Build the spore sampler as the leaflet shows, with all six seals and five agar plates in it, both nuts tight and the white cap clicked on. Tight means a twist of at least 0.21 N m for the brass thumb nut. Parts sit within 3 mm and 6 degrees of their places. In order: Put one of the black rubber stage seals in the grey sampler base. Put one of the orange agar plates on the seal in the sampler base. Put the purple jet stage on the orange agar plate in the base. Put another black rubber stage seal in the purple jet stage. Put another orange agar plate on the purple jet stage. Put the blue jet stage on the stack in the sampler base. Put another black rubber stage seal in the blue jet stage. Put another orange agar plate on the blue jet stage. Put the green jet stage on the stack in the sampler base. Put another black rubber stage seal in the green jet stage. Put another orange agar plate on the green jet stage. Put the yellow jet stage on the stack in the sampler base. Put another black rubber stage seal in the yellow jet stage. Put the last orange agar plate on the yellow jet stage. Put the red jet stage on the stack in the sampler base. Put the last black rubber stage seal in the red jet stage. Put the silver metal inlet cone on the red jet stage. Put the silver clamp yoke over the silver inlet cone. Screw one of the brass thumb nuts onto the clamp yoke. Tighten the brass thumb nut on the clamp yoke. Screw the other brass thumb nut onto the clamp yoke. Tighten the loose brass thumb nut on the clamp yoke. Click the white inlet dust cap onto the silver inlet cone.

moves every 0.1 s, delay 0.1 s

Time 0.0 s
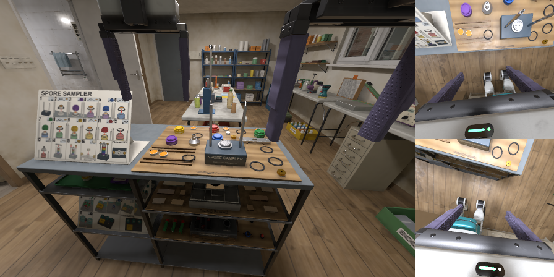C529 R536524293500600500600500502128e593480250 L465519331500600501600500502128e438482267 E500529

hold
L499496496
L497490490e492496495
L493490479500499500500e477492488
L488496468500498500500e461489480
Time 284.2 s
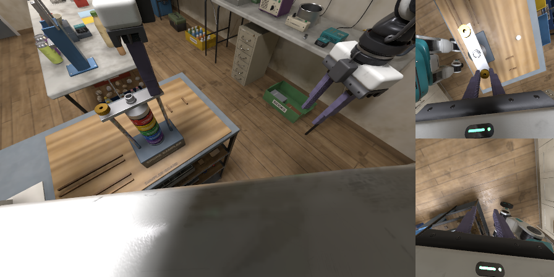C560 R575583318500600500520500402051e627520265 L463558317499600500473500596027e399494277 E494560

L500501500500554500500
L500501500500554500500e498510504
L500501500499554500500
L500501500499554500500
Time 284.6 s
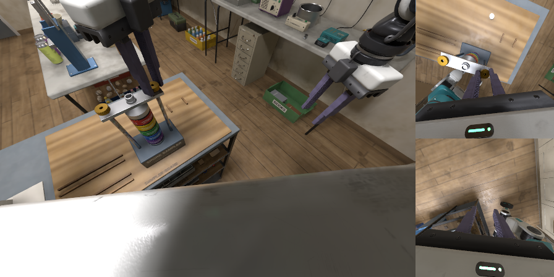C560 R575583318500600500520500402051e627520265 L463558317500600501553500585027e398499279 E494560

L500501500500554500500
L500501500500554500500e499508503
L500501500500554500500
L500501500500554500500
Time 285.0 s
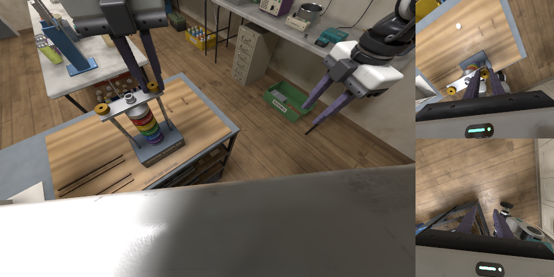C560 R575582318500600500520500402051e627520265 L463558317500600500598500518027e398503281 E494560

L500501500500554500500
L500501500500550500510e501506503
L500501500500531500508
hold
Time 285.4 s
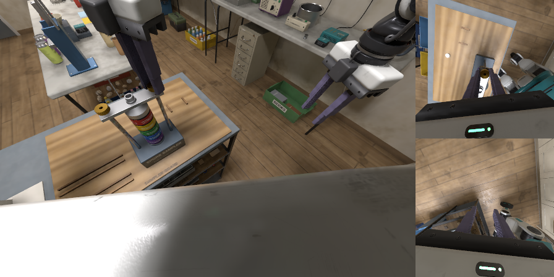C560 R575582318500600500520500402051e627520265 L463558317500600500584500445030e398507283 E494560

L500500500
L500499500500496500500
L500499500500477500500
L500500500500456500500
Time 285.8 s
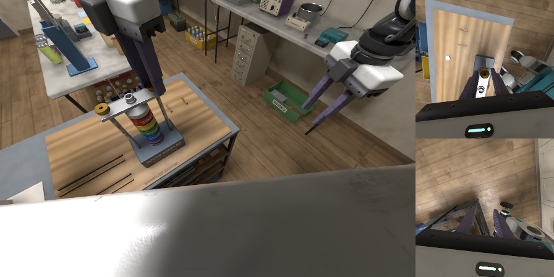C560 R575582318500600500520500402051e627520265 L463558317500600500586500448037e398507283 E494560

L500500500500448500500
L500500500500446500500e500489496
L500500500500446500500
L500499500500446500500
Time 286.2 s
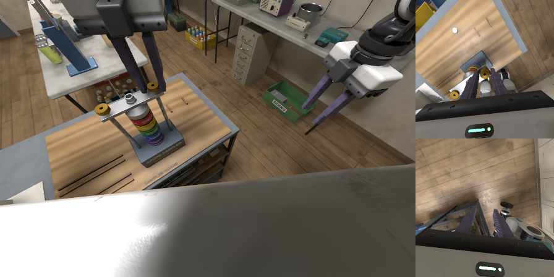C560 R575583318500600500520500402051e627521265 L463558317500600500597500525035e398504282 E494560

L500500500500446499500e500490495
L500500500500446499500
L500500500500446500500
L500500500500446500500e502489495
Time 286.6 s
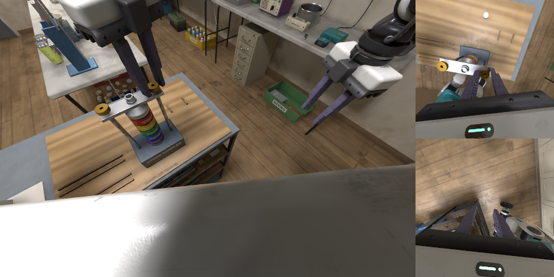C560 R575583318500600500520500402051e627520265 L463558317500600500556500583035e398500280 E494560

L500499500500446500500
L500499499500446500500
L500500500500447500500e503488494
L500500500500447500500
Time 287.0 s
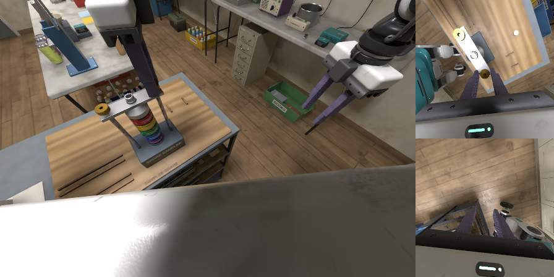C560 R575583318500600500520500402051e627520265 L463558317500600500466500594035e399495278 E494560

L500500500500446500500
L500500500501446500500e504486493
L501500500501446500500
L500500500500446500500
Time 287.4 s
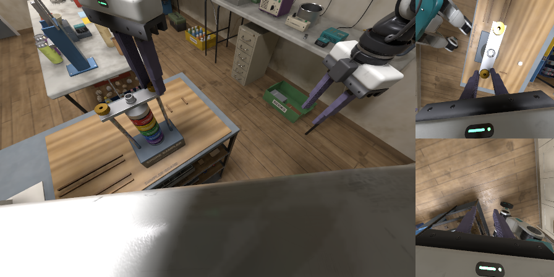C560 R575582318500600500520500402051e627520265 L463558317500600500408500539035e401489275 E494560

L500500500500446500500
L500499500500446500500e507485492
L500499499500447500500
L500500500500447500500
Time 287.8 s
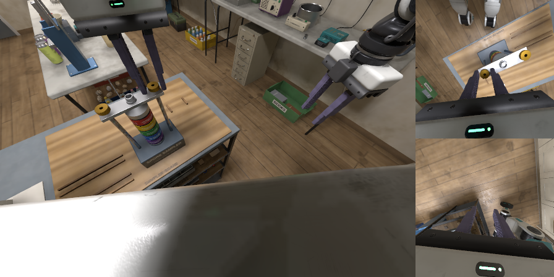C560 R575583318500600500520500402051e627521265 L463558317500600500409500458035e403484272 E494560

L500501500500446500500
L500500500500446500500e512484490
L500499500500446500500
L500499500500446500500
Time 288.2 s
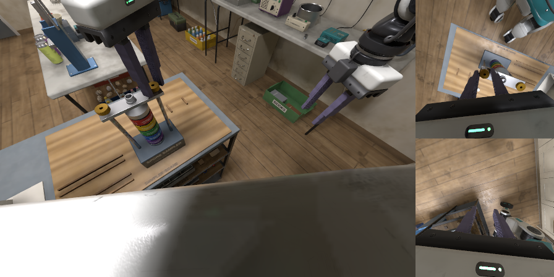C560 R575583318500600500520500402051e627520265 L463558317500600500460500408035e407477268 E494560

L500500500500446500500
L500500500500450500489
L500500500500470500500
L500500500500490500500
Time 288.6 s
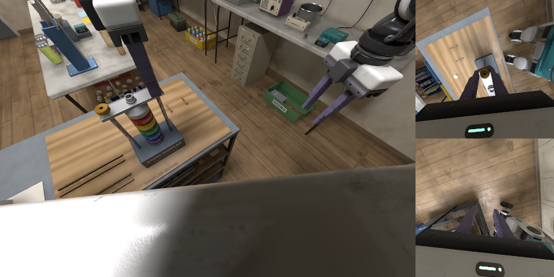C560 R575583318500600500520500402051e627520265 L463558317500600500539500408035e413471264 E494560

hold
hold
hold
L500500499500524500495
L500500499500547500500
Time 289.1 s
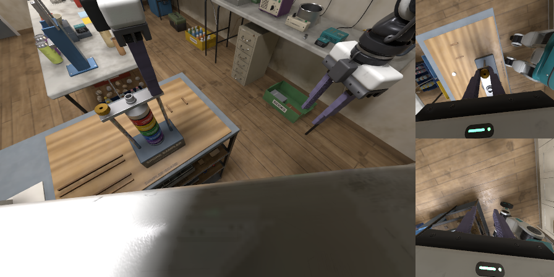C560 R575583318500600500520500402051e627520265 L463558317500600500547500412027e414471263 E494560

L500500500499553500500
L500500500500553500500e490513510
L500500500500554500500
L500500500500554500500
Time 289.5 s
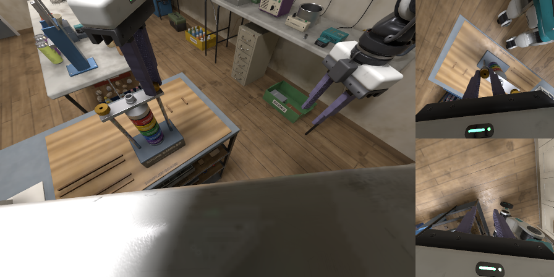C560 R575583318500600500520500402051e627520265 L463558317500600500473500404027e408476267 E494560

L500500500500554500500
L500500500500554500500
L500500500499554500500e493513507
L500500500499554500500
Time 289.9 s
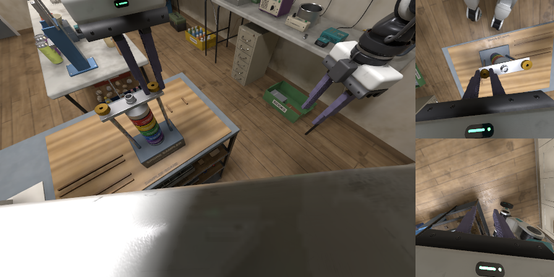C560 R575583318500600500520500402051e627520265 L463558317499600500411500455027e403483272 E494560

L500500500500554500500
L500500500500554499500
L500500500500554500500e495511506
L500500500500553500500
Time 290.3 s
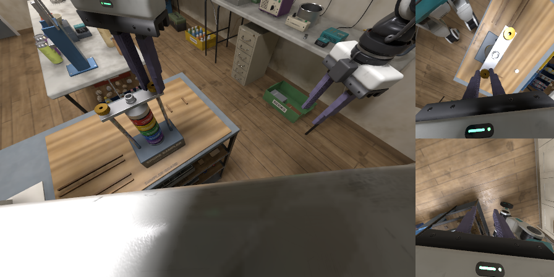C560 R575583318500600500520500402051e627520265 L463558317500600500407499536027e401489275 E494560

L500500500500553500500
L500500500500554500500e497511505
L500500500499554500500
L500500500499554500500
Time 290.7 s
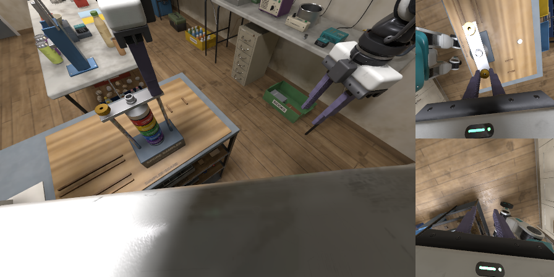C560 R575583318500600500520500402051e627520265 L463558317500600501463499593027e399494277 E494560

L500500500500554500500e498510504
L500500500500554500500
L500500500499554500500
L500500500499554500500
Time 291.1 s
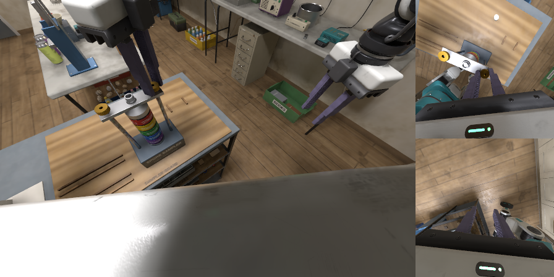C560 R575583318500600500520500402051e627520265 L463558317500600501544500590027e398499279 E494560

L500500500500554500500e500508504
L500500500500554500500
L500500500500554500500
L500500500500554500500e500508503
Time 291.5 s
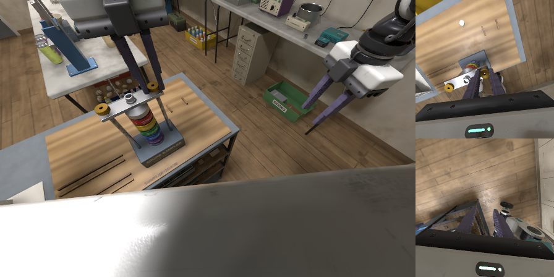C560 R575583318500600500520500402051e627520265 L463558317500600500596500528027e398504281 E494560

L500500500500554500500
L500500500500550500510
L500500500500531500508
L500500500500511500500
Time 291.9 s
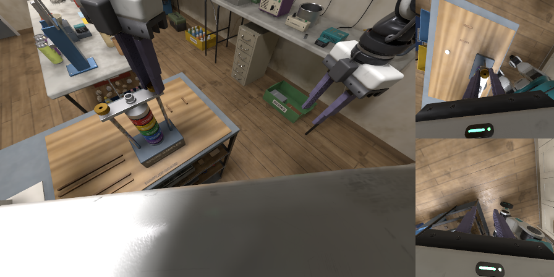C560 R575582318500600500520500402051e627520265 L463558317500600500587500450027e398508283 E494560

hold
hold
hold
L500500500500496500500
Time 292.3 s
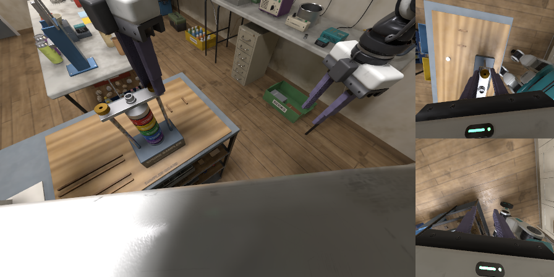C560 R575582318500600500520500402051e627520265 L463558317500600500581500442035e398508283 E494560

L500500500500477500500
L500500500500456500500e499490496
L500500500500447500500
L500500500500446500500
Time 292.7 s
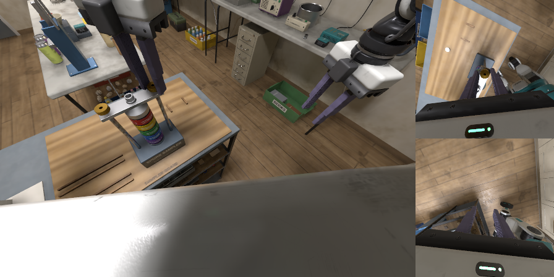C560 R575582318500600500520500402051e627520265 L463558317500600500596500474035e398506283 E494560

L500500500500446500500
L500499500500446500500e500489495
L500500500500446500500
L500500500500446499500
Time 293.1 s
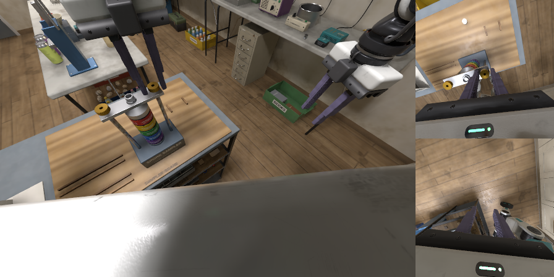C560 R575583318500600500520500402051e627520265 L463558317500600500584500554035e398502281 E494560

L500500500500446500500e500489494
L500500500500446500500
L500499500501447500500
L500499500500447500500
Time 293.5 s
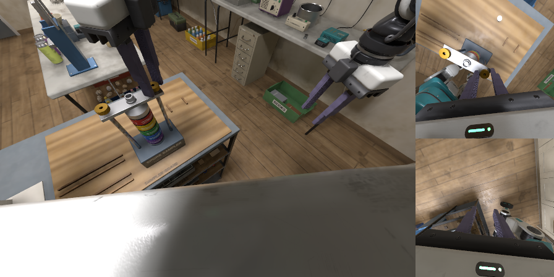C560 R575582318500600500520500402051e627520265 L463558317500600500517500599035e399497279 E494560

L500500500500446500500e503487494
L501500500500446500500
L500500499500446500500
L500500500500446500500
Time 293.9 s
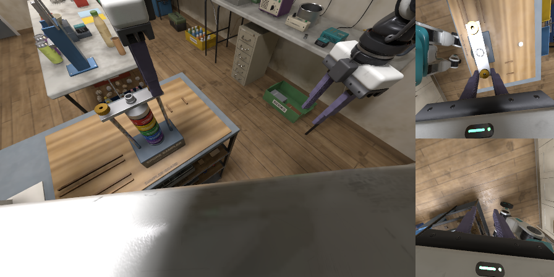C560 R575582318500600500520500402051e627520265 L463558317500600500439500579035e400492277 E494560

L500500500501446500500e505486493
L500500500501446500500
L500499500500446500500
L500500500500447500500e507486493
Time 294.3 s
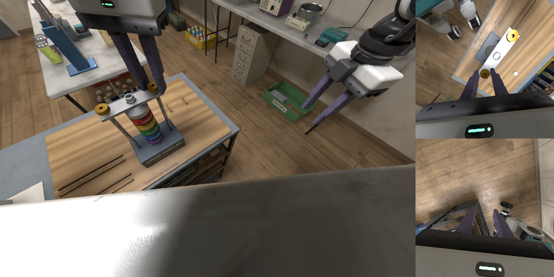C560 R575583318500600500520500402051e627520265 L463558317500600500400500508035e401487274 E494560

L500500500500447500500
L500499499500446500500
L500499500500446500500e510485491
L500500500500446500500
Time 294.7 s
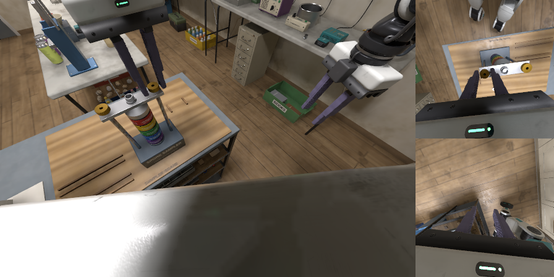C560 R575583318500600500520500402051e627520265 L463558317500600500427500432035e404481270 E494560

L500500500500446500500
L500500500500446500500
L500500500500446500500
L501500500500450500486e516485490
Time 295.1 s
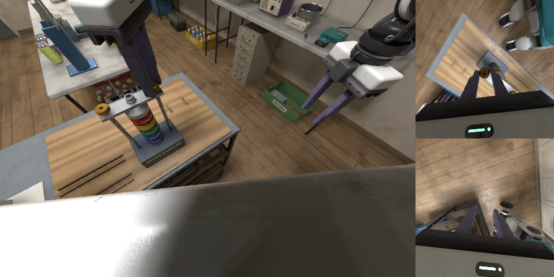C560 R575583318500600500520500402051e627520265 L463558317500600500501500400035e409475266 E494560

L500500500500470500500
L500499500500490500500
hold
hold
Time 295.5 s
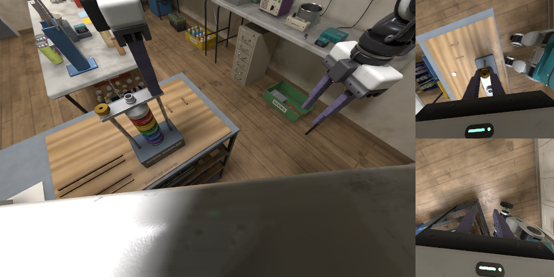C560 R575583318500600500520500402051e627520265 L463558317500600500547500412026e413471263 E494560

L500500499499501500492
hold
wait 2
L500500499500524500500
L500500499500547500500
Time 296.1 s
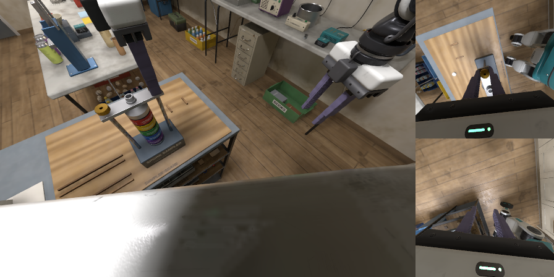C560 R575583318500600500520500402051e627520265 L463558317500600500542500409026e413471263 E494560

L500500499499555500500
L500500500499556500500
L500500500500556500500
L500500500500555500500e490514508
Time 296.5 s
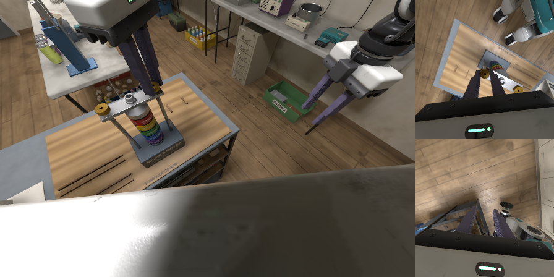C560 R575583318500600500520500402051e627520265 L463558317500600500461500408026e408477268 E494560

L500500500499555500500
L500500500499556500500
L500500500500556499500
L500500500500555499500e493512506
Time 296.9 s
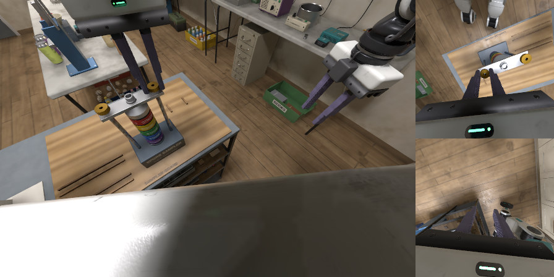C560 R575582318500600500520500402051e627520265 L463557317499600500405499470026e403484272 E494560

L500500500500555500500
L500500500500556500500
L500500500500556500500
L500500500499556500500e496511506
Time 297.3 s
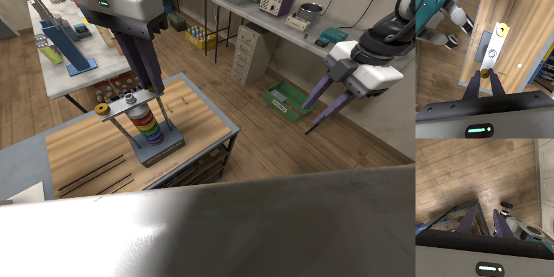C560 R575582318500600500520500402051e627520265 L463558317500600500409499542026e400490275 E494560

L500500500499555500500
L500500500500555500500
L500500500500556500500
L500500500499553500500e498510504
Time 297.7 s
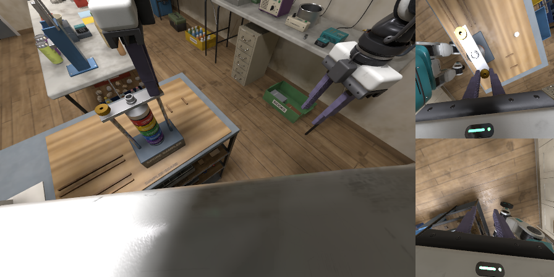C560 R575583318500600500520500402051e627520265 L463558317500600501482499598027e399496278 E494560

L500500500499533500490
L501500500500512500490
hold
hold
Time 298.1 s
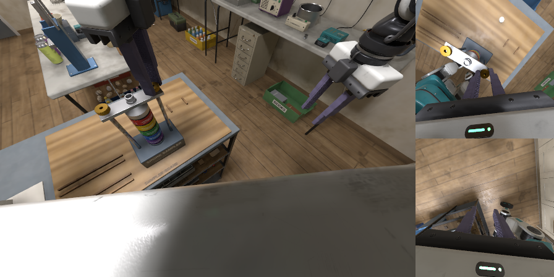C560 R575583318500600500520500402051e627520265 L463558317500600500522500598026e398498279 E494560

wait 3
L500501500500522500500
L500501500500540500500
L500500500500530500500
hold
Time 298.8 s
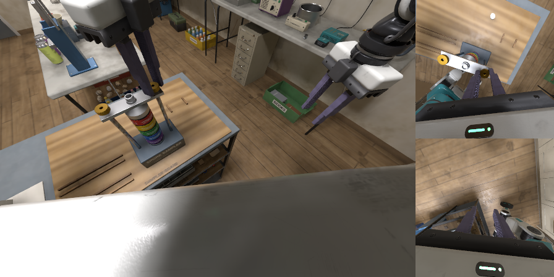C560 R575583318500600500520500402051e627520265 L463558317500600501549500587028e398500280 E494560

hold
hold
hold
L500500500500522500500
L500500500500544500500e500506503
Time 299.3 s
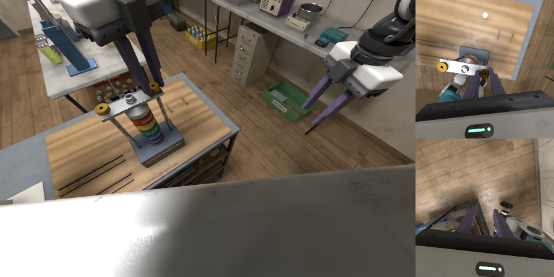C560 R575583318500600500520500402051e627520265 L463558317500600501557500582027e398501280 E494560

L500500500500551500500
L500500500500552500500
L500500500500552500500
L500500500500551500500e501507503
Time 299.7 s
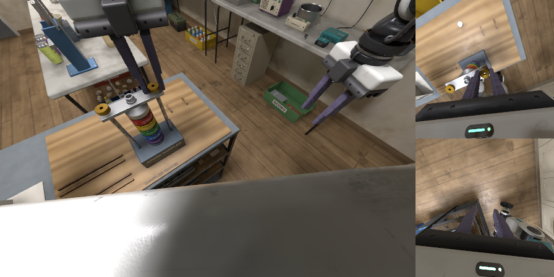C560 R575583318500600500520500402051e627520265 L463558317501600500597499524027e398505282 E494560

L500501500500552500500
L500501500500549501512
L500500500500530501500
L500500500500511500500
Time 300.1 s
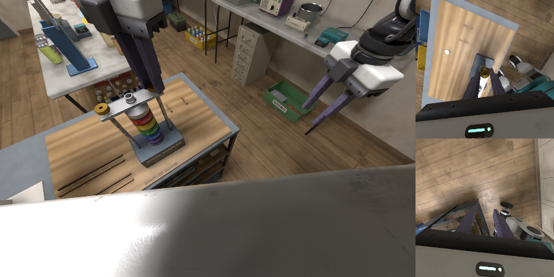C560 R575582318500600500520500402051e627520265 L463557317500600500587500450028e398508283 E494560

hold
hold
hold
L500500500500500500481
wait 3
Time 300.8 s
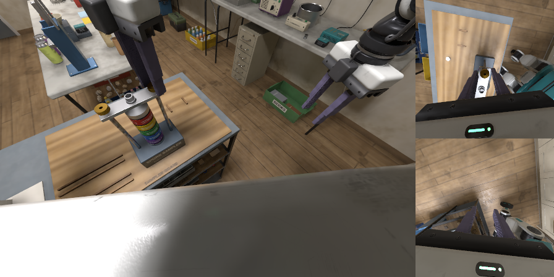C560 R575582318500600500520500402051e627520265 L463558317500600500582500442040e398509283 E494560

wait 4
L500500500500500500490
hold
hold
hold
L500500500500503500500
L500500500500506500500
